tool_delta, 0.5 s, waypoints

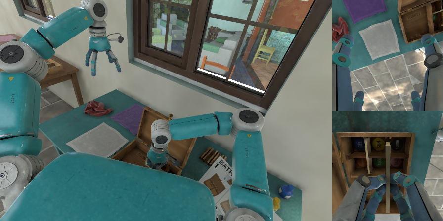R 19 628 407, -1 100 0, -99 -1 -16, 6, tips 0 -9 123, 10 0 123, 0 10 123, -9 0 122. L -243 305 666, 0 100 0, 98 0 -20, 126, tips 0 73 123, 73 0 123, 0 -73 123, -73 0 123. Base. Camera 811, 6 61 79, 100 -10 0

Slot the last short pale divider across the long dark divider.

R502500558500500500494t501515492i478499487m502478485r520499486 L500500500500500500500 B500500500
